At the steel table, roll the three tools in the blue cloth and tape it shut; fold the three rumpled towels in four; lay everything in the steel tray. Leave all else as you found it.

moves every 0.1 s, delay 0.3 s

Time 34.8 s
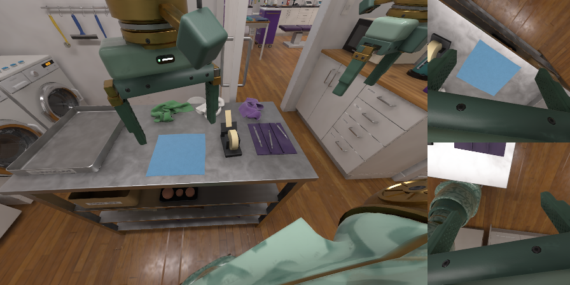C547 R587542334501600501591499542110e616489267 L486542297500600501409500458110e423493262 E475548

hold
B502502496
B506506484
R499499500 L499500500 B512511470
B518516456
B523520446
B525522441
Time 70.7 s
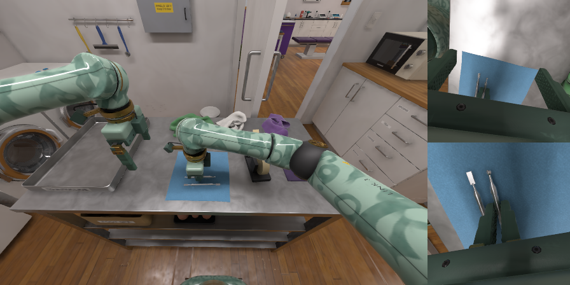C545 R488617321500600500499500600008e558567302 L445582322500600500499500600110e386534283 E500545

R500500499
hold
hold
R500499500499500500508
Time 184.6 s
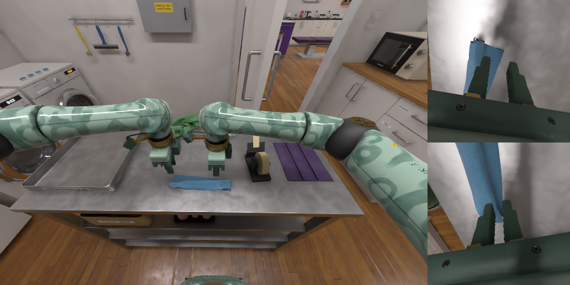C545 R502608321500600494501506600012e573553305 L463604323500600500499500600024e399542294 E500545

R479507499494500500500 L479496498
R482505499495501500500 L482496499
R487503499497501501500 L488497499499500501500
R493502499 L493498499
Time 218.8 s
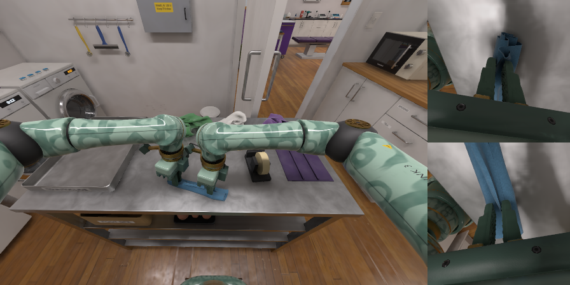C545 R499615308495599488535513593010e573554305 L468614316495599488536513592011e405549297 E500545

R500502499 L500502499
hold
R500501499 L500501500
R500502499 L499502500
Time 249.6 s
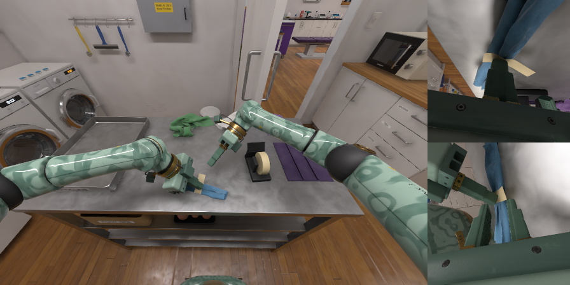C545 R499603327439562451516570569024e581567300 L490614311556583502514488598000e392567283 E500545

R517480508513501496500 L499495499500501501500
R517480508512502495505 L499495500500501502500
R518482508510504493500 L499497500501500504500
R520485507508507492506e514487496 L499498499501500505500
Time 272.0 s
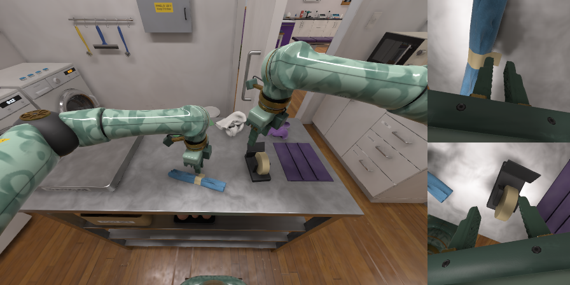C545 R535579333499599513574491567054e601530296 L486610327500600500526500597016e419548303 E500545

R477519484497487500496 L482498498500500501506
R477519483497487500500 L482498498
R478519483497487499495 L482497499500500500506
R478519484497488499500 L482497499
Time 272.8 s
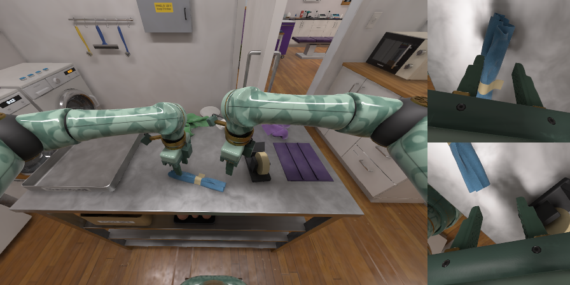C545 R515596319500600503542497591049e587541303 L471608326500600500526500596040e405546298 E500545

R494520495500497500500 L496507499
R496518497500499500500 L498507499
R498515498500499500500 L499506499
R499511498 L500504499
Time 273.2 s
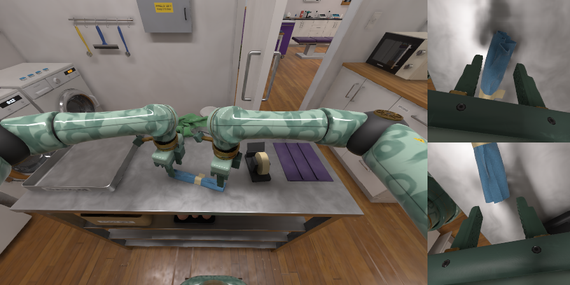C545 R508605314500600500530500595049e581549305 L466609325500600500526500597044e401547295 E500545

R499506499 L500502499
hold
L500500499
hold
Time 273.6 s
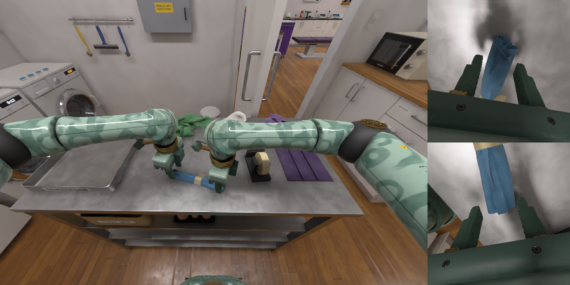C545 R507612313500600500528500596049e579554304 L465612325500600500526500597044e401548295 E500545

hold
R499500500 L500500500
R498502500500500500503 L500501500500500500507
R497504500 L501504500
R496505501 L501506500500501500508
R496507501 L500507500
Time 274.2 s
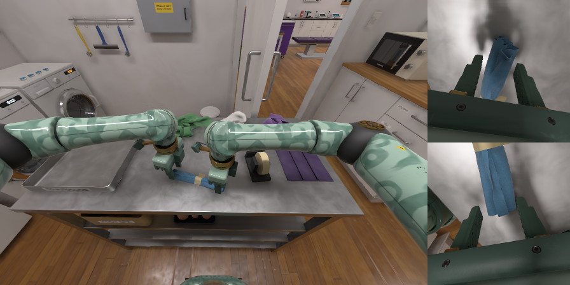C545 R507613313500600500529500596049e579554304 L465612325500600500526500597044e401549295 E500545

R497508500501500501500 L500507500
R499507500 L500507500
R500506500 L500506500
R500504500 L500504500
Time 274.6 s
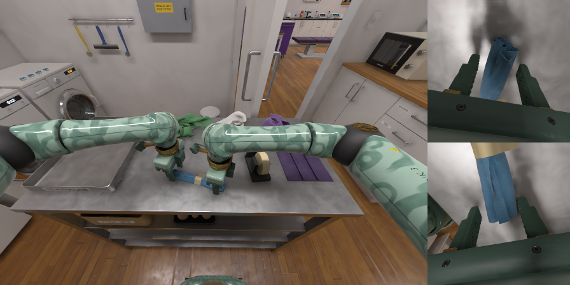C545 R505616313500600500529500596052e577556304 L465615325500600500527500596052e401550295 E500545

R500503499 L500503499
hold
hold
hold
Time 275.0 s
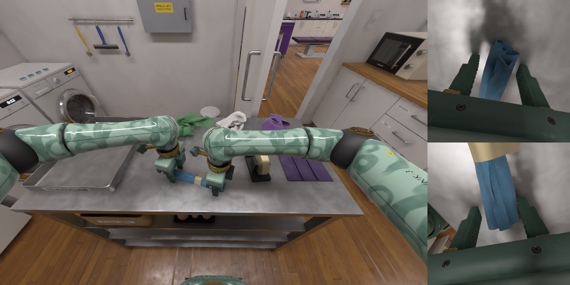C545 R505619314500600500528500596052e577558303 L465618326500600500527500596052e402552295 E500545

hold
R500501500 L500501500
hold
R500502499 L500501499
L500502499
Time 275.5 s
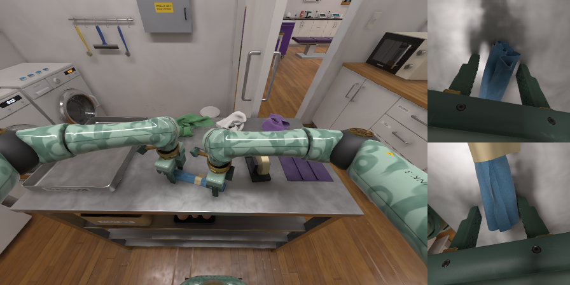C545 R505619314500600501528500596052e577559303 L465618326500600500527500596052e402552295 E500545

R500501499
R500502500 L500502500
hold
hold
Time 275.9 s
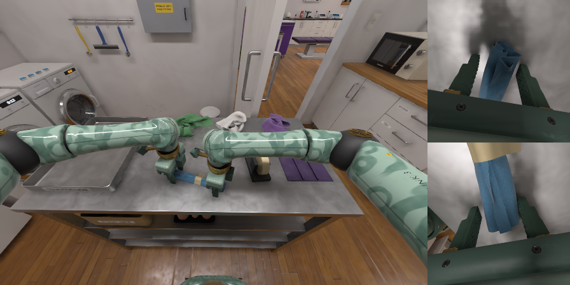C545 R505620314500600501528499596052e577559303 L465619326500600500527500596052e402553295 E500545

R500501500499500500494 L500502500499500500494
hold
L500502499
hold
R500502500500500500494 L500502499499500500494
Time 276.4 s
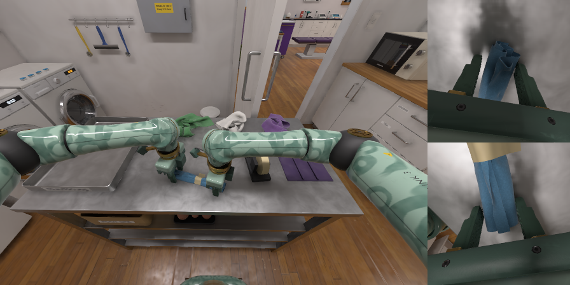C545 R505620314500600500528500596045e577559304 L465619326500600500527500596046e402553295 E500545

hold
R500501499 L500501499
hold
R500501499500500501494 L500501499500500500494
hold
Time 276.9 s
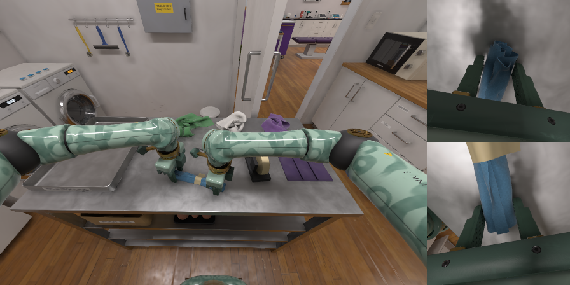C545 R505620314500600501529499596040e577559304 L466619326500600500527500596040e402553295 E500545

hold
R499501500499500500500 L500502499
hold
hold
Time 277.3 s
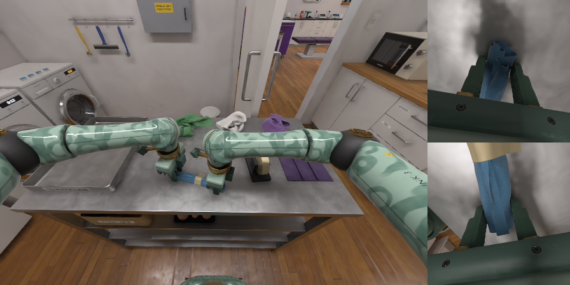C545 R505620314499600501529499596034e577559303 L466619326500600501527499596034e402553295 E500545

hold
L500501499
hold
hold
L500502500
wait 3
R500501500500499500494 L500501499499500500494
hold
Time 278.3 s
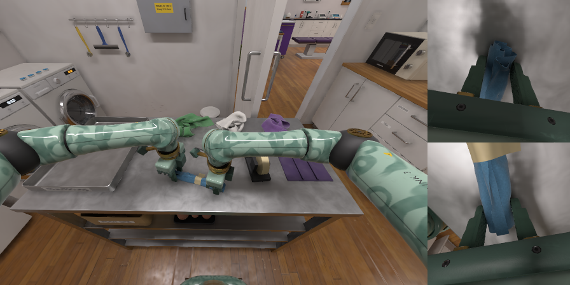C545 R505620314500600500529500596034e577559304 L465619326500600501527499596034e402553295 E500545

hold
R499501499 L500502500
R499501499500500501494 L500502500500500500494
hold
hold
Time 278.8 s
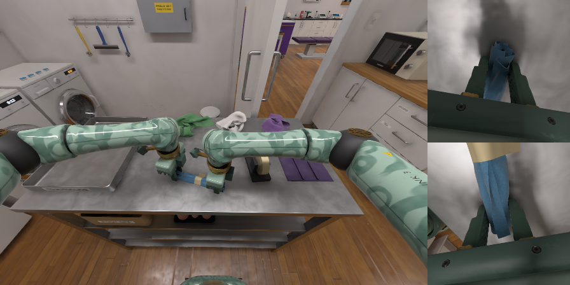C545 R505620314500600501528499596028e577559304 L466619326500600500527500596028e402553295 E500545

R500502500
R500502500499500500494 L500501499499500500493
R500501500
hold
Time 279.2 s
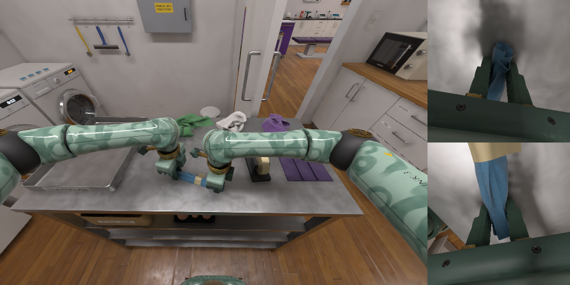C545 R505620314500600501528499596022e577559303 L466619326500600501527500596022e402553295 E500545

hold
R500501500500500500494 L500502500500500500495
hold
L499501500
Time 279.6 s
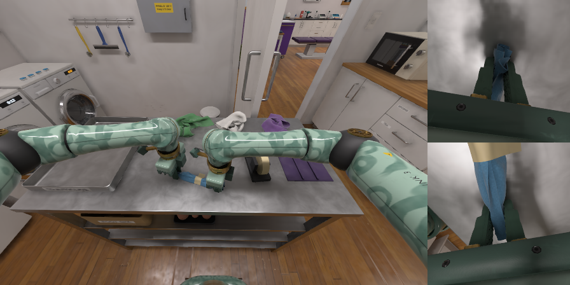C545 R505620314500600500528500596016e577559304 L466619326500600500527500596015e402553295 E500545

hold
R500502500
hold
L500502500
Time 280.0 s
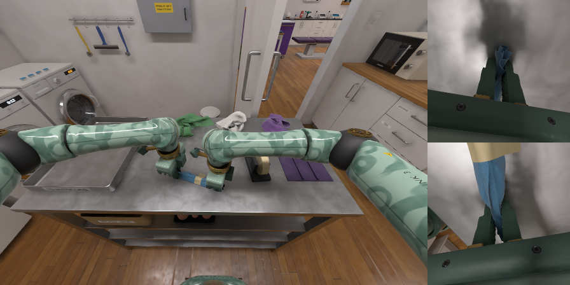C545 R505620314500600500528500596010e577559304 L466619326500600500527500596010e402553295 E500545

R500501500
hold
hold
R500502500 L499501500
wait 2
R500501500
L500502500
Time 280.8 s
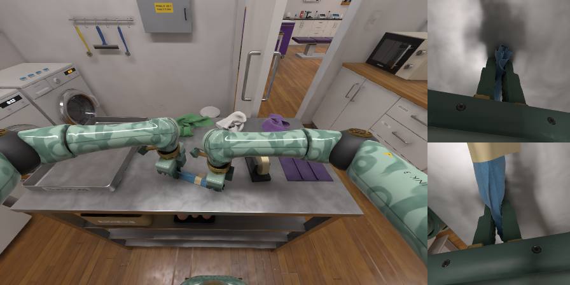C545 R505620314500600500528500596010e577559304 L466619326500600500527500596010e402553295 E500545

hold
R500502500
L499501500
hold
hold
R500501500 L500502500
hold
hold
L499501500
R500502500
hold
hold
R500501500 L500502500
hold
hold
R500502500 L499501500
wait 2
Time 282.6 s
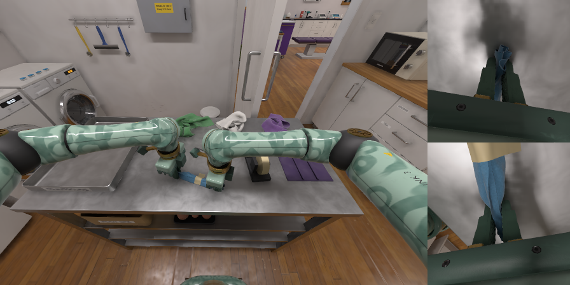C545 R505620314500600500528500596010e577559304 L466619326500600500527500596010e402553295 E500545

R500501500
L500502500
hold
R500502500
L499501500
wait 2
R500501500500500500496 L500502500500500500496
hold
R500502499500500500496 L499502499500500500497
L499501499
R500501499500500500497
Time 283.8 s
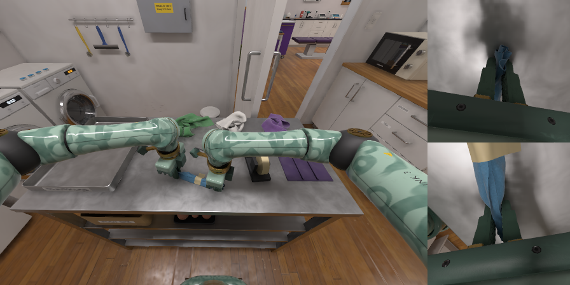C545 R505620314500600500528500596009e577559304 L466619326500600500527500596007e402553295 E500545

R500501499499500500497
R500501500499500500497 L499502499499500501497
hold
R500502499500500500497
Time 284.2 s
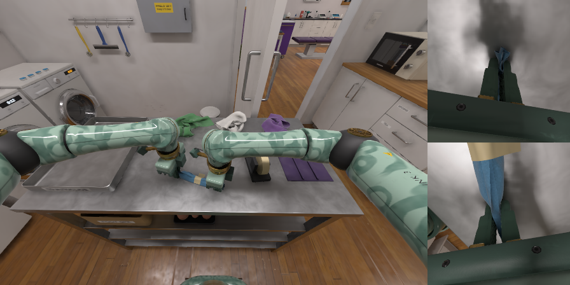C545 R505620314500600501528499596008e577559303 L466619326500600501527499596005e402553295 E500545

R500502499500500500497
L499502499500500500500
hold
hold
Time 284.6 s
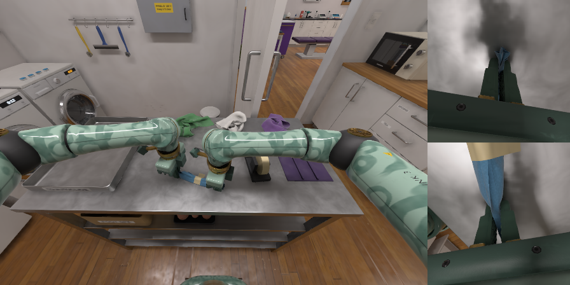C545 R505620314500600500528500596008e577559304 L466619326500600500527500596004e402553295 E500545

R500501500 L500501500
hold
R500499502 L501500502
R500498504 L501499504
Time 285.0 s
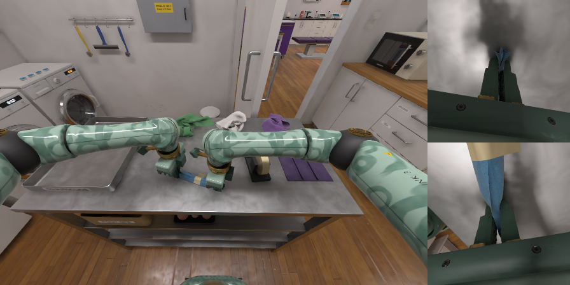C545 R505620314500600500528500596008e577559304 L466619326500600500527500596004e402553295 E500545

R501498506500501500497 L502498505
R501498507 L503497506
R502498507 L503498507
R502499508 L503499508
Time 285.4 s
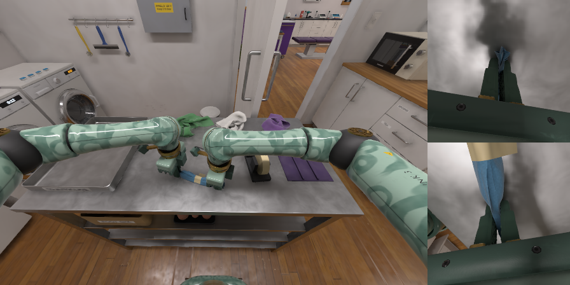C545 R505619315500600500528500596007e577559303 L466619327500600500527500596004e402553295 E500545

R502499509 L503500509
R502499509 L503500509
R503500509 L503500509
R503500509 L503500509
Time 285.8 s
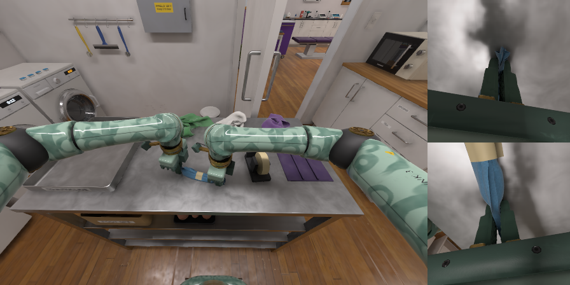C545 R506619318500600500529500596007e577558304 L467618330500600500527500596004e405552296 E500545

R502500509 L503500508500500500500
R502500509 L503500508
R502500509 L503500509
R503499508 L503499509
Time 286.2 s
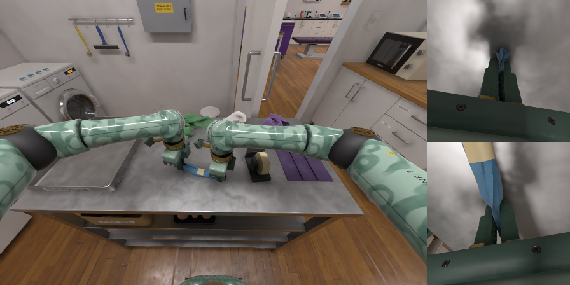C545 R507619323500600500529500596007e577558304 L468618335500600500527500596004e407553298 E500545

R502499508 L503499507
R502499508 L502500507
R502500505 L501500505
R501500503 L501499503
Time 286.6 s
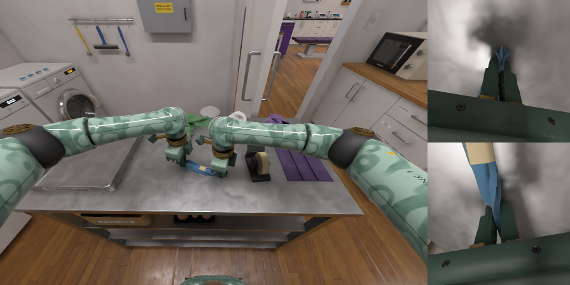C545 R509619326500600499529500596007e577558304 L470618338500600499527501596004e410553299 E500545

R501500502
hold
hold
hold
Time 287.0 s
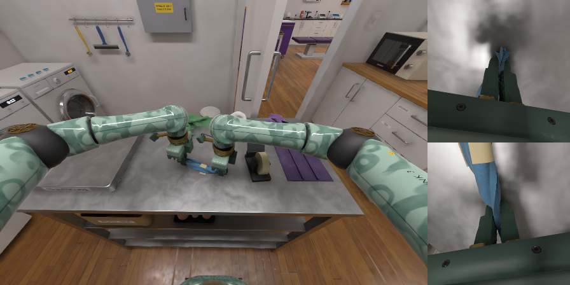C545 R509619328500600499529500596007e577558304 L470618340500600499527501596004e412553300 E500545

hold
R500499501 L501499501
R500498501 L501498501
R501496501 L501497501
R501496501501500501500 L501496501
R500495502 L500495502
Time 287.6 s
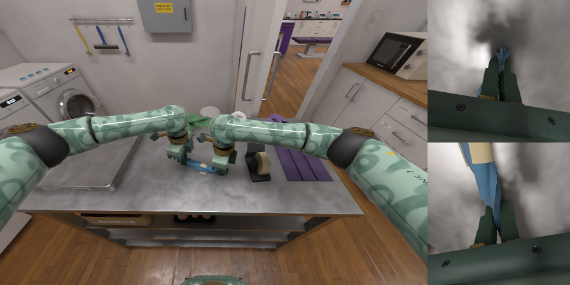C545 R509619329500600499529500596007e577558304 L470618340500600500527501596004e412553300 E500545

R500495502 L500495502
R501495502 L501496502
R501496501 L501496501
R500496501 L501496501
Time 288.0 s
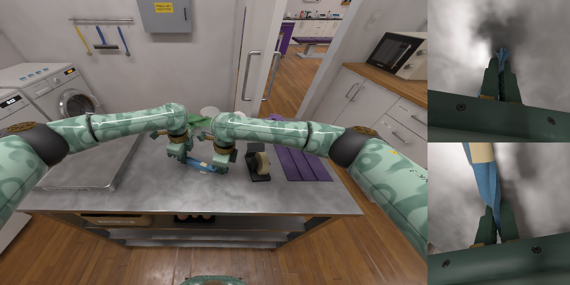C545 R509617329499600500529500596007e578557304 L470616341500600500527500596004e412552300 E500545

R500497500 L500497500501499499500
R500498500 L500498500
R500499499 L500499499500500500500
hold
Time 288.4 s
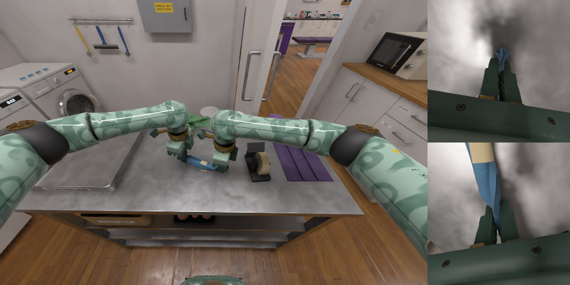C545 R509616330499600500529500596007e578556304 L471615342500600500527500596004e413552300 E500545

hold
hold
hold
hold
hold
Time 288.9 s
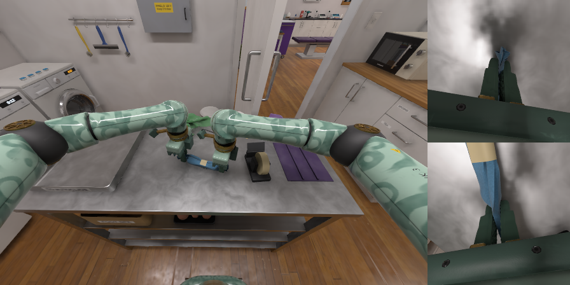C545 R509616330499600500529500596007e578556304 L470615342500600500526500596004e412551300 E500545

hold
R500497499500499500500 L499497499
R499493499 L498493497
R497488498500498500500 L496488495500499500500
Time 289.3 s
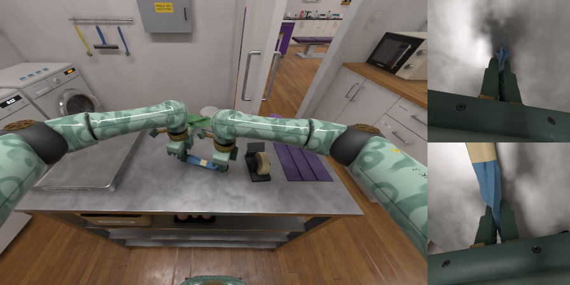C545 R509616330499600500529500596007e578556304 L470615342500600500526500596004e412551300 E500545

R495485496500497499500 L494484492
R492483494500497499500 L490483489499497500500
R488484493500496500500 L486484487499496500500
R485487492500495500500 L483487485500495500500
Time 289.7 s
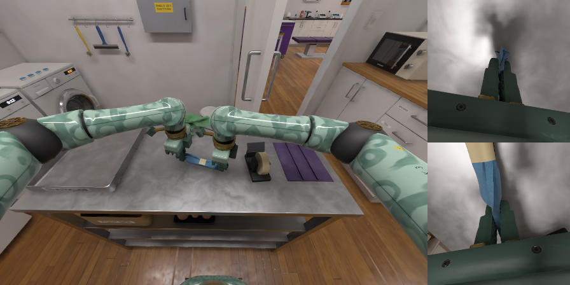C545 R509612329499600500526500596007e577554304 L469611340500600500525500597004e411550300 E500545

R484490491500494500500 L482490483500494500500
R483491490500494500500 L481491482499494500500
R482492490500494500500 L480491482499494500500
R481493490500494500500 L480493482499494501500
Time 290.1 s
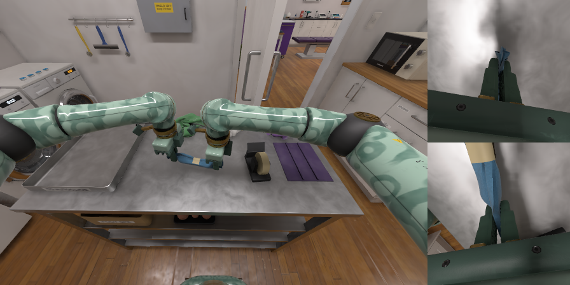C545 R503606326500600500520500598007e574550306 L463605334500600501519499598004e403545296 E500545

R481495490500494500500 L480495482500494501500
R481497490500494500500 L479497482500494500500
R481498490500494500500 L479498482499494500500
R482498491500495500500e483503500 L481498484499495500500
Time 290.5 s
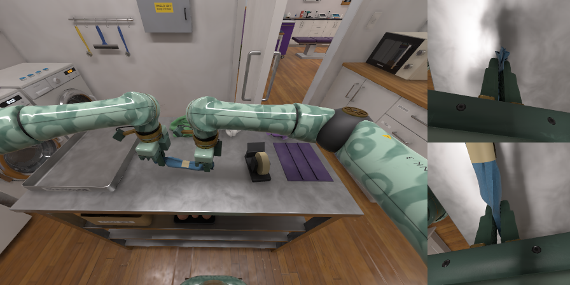C545 R495603322500600500511500599007e567548307 L455602326500600500510500600004e394542291 E500545

R485499492500496501500 L484499486500496500500
R490499494500497501500 L490499490500497501500
R494499497500498500500 L494499494
L497499497499499500500
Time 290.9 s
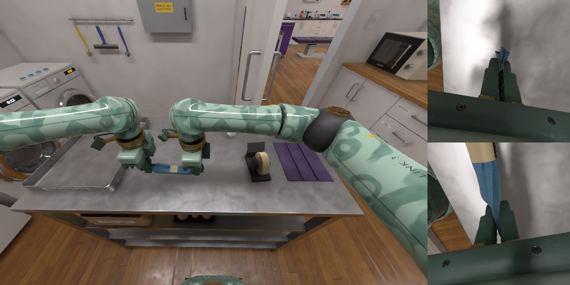C545 R487602318500600500502500600007e559547307 L446601319501600500502500600004e385541283 E500545

R499500499500500500497
R500499499
hold
hold
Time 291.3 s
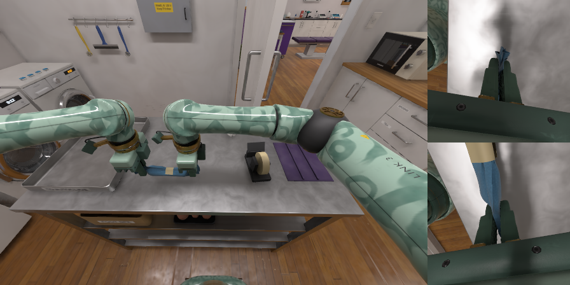C545 R484602317500600500500500600007e556548306 L443601316500600499499501600004e382540279 E500545

hold
hold
B500501500
B500502500
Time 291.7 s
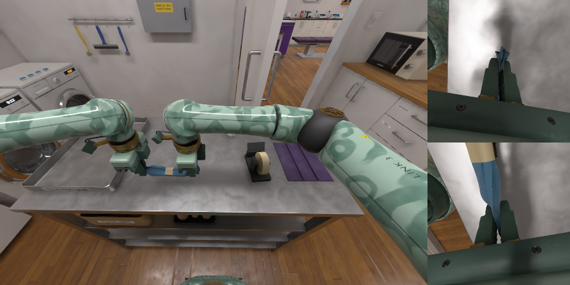C545 R484602317500600500500500600007e556548306 L443601316500600499499501600004e382540279 E500545

B500504500
B500506500
B500507500
B500507500
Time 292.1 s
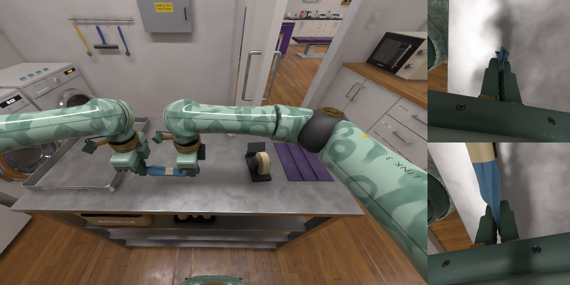C545 R484602317500600500500500600007e556548306 L443601316500600499499501600004e382540279 E500545

B500508500
B500509500
B500510500
B500510500
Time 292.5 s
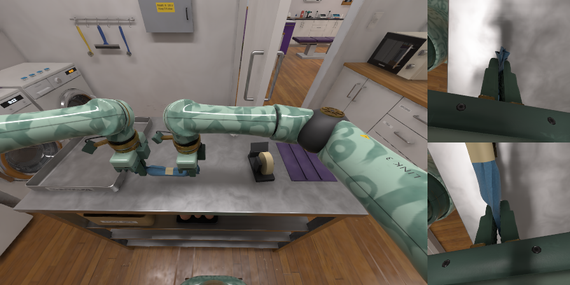C545 R484602317500600500500500600007e557548306 L443601316500600499499501600004e383540279 E500545

B500510500
B500510501
B500509501
B500508500
